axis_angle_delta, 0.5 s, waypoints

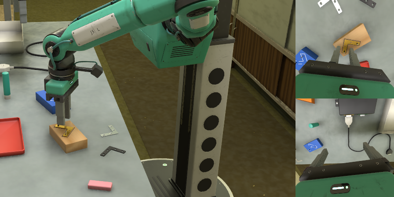R 538 -84 222, 0 0 -100, 0 -100 0, 110. L 503 338 59, 0 0 -100, 58 81 0, 28. Camera 762 1483 706, -36 -82 -45, -92 38 5

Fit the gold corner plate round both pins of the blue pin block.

right position: 0.0 0.0 0.0; rotation: 0.82 -0.57 -0.06 0.1
left position: 0.1 0.1 -2.1; rotation: 0.49 -0.87 -0.08 0.4
